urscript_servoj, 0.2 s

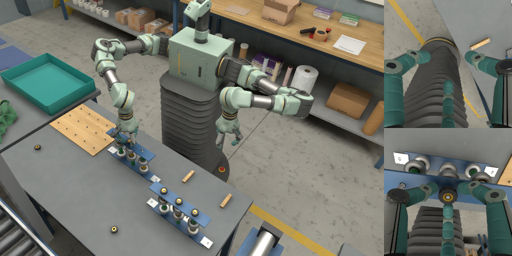R joints 107 14 -111 83 -98 91 -26, 542 -48 169, 0 0 -100, -46 -89 0, 36, tips 0 -26 147, 22 13 146, -22 13 147. L joints 111 68 -94 123 -117 122 9, 376 332 238, 0 0 -100, 100 -9 0, 60, tips 0 37 146, 33 -19 146, -33 -19 147. Torso joints 351. Base. Camera 1182 602 1136, -63 -33 -70, -51 86 5
servoj([1.8761, 0.2465, -1.9417, 1.4415, -1.7034, 1.5864, -0.4609]) # right
rq_move(191) # right
set_thumb([0.000, -0.026, 0.147]) # right
set_index([0.022, 0.013, 0.146]) # right
set_middle([-0.022, 0.013, 0.147]) # right
servoj([1.9450, 1.1794, -1.6348, 2.1546, -2.0397, 2.1370, 0.1581]) # left
rq_move(148) # left
set_thumb([0.000, 0.037, 0.146]) # left
set_index([0.033, -0.019, 0.146]) # left
set_middle([-0.033, -0.019, 0.147]) # left
set_torso([0.351])
set_base([0.000, 0.000, 0.0000])

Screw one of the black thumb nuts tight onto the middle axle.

servoj([1.8875, 0.2386, -1.9598, 1.4373, -1.6817, 1.5716, -1.0538]) # right
rq_move(192) # right
set_thumb([0.000, 0.038, 0.146]) # left
set_base([0.000, 0.000, -0.0006])
